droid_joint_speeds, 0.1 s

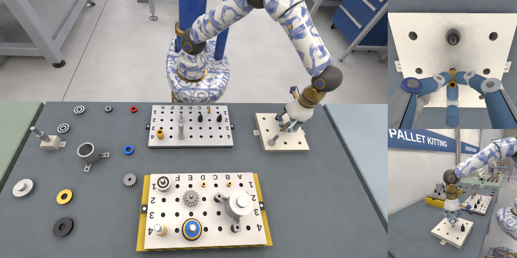R joints -60 36 -22 85 15 62 -26, 429 365 917, -1 0 -100, 50 87 -1, 7, tips 0 -11 146, 10 6 146, -10 6 146. Torso joints 477. Base. Camera 820 -50 1525, -53 6 -85, 3 100 5

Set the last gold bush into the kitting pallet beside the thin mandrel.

[-0.01, -0.36, -0.05, 0.19, -0.12, 0.15, -0.02, 1.00, 0.000, 0.000, 0.000, 0.000, 0.000, 0.000, 0.000, 0.000, 0.000, 0.000, 0.000, 0.000, 0.00]
